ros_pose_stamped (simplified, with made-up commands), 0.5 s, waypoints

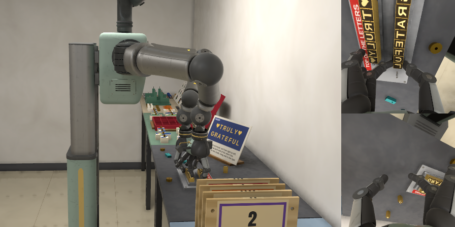R 327 -240 92, -1 5 -100, -44 90 5, 45, tips 0 -32 145, 23 102 129, 0 31 147, -23 101 130. L 326 -11 42, 7 0 -100, -100 0 -7, 15, tips 0 17 145, 23 -78 145, 0 -16 146, -23 -84 143. Base. Camera 52 -1687 611, 11 98 -19, 99 -11 2
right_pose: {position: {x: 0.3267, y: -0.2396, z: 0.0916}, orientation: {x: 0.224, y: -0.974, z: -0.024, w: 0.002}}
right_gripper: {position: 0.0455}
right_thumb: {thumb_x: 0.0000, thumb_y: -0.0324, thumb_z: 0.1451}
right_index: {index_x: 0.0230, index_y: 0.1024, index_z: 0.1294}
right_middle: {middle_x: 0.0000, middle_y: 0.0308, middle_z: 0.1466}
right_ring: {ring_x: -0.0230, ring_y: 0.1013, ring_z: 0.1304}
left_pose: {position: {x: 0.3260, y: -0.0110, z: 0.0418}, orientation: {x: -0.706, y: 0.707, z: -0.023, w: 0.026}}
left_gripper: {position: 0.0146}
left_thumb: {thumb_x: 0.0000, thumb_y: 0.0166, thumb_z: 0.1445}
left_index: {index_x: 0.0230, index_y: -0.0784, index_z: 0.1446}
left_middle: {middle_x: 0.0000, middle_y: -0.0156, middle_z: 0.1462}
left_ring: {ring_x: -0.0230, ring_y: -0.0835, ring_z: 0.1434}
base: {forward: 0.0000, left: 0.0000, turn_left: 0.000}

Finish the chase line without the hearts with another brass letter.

right_gripper: {position: 0.0459}
right_thumb: {thumb_x: 0.0000, thumb_y: -0.0325, thumb_z: 0.1451}
right_index: {index_x: 0.0230, index_y: 0.1025, index_z: 0.1297}
right_middle: {middle_x: 0.0000, middle_y: 0.0314, middle_z: 0.1465}
right_ring: {ring_x: -0.0230, ring_y: 0.1029, ring_z: 0.1294}
left_pose: {position: {x: 0.3259, y: -0.0117, z: 0.0414}, orientation: {x: -0.709, y: 0.704, z: -0.022, w: 0.026}}
left_gripper: {position: 0.0165}
left_thumb: {thumb_x: 0.0000, thumb_y: 0.0177, thumb_z: 0.1445}
left_index: {index_x: 0.0230, index_y: -0.0791, index_z: 0.1447}
left_middle: {middle_x: 0.0000, middle_y: -0.0167, middle_z: 0.1462}
left_ring: {ring_x: -0.0230, ring_y: -0.0844, ring_z: 0.1435}
